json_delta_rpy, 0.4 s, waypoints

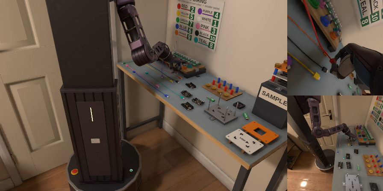R 152 -481 852, -28 -21 -94, 45 -89 7, 0, tips 14 29 91, 16 45 93, 5 38 52, -8 36 46, -18 35 42. Base. Camera -1053 -221 1446, 85 -4 -53, -4 -100 1

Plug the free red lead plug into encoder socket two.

{"arm": {"position": {"x": -6.7, "y": -2.0, "z": -5.1}, "rotation": {"roll": 0.1, "pitch": 0.0, "yaw": 0.1}, "grip": 0.01, "thumb": {"thumb_x": 2.4, "thumb_y": 19.4, "thumb_z": -12.0}, "index": {"index_x": 4.3, "index_y": -19.3, "index_z": -15.7}, "ring": {"ring_x": -0.1, "ring_y": -0.1, "ring_z": 0.1}, "little": {"little_x": 0.5, "little_y": -0.8, "little_z": 0.9}}}
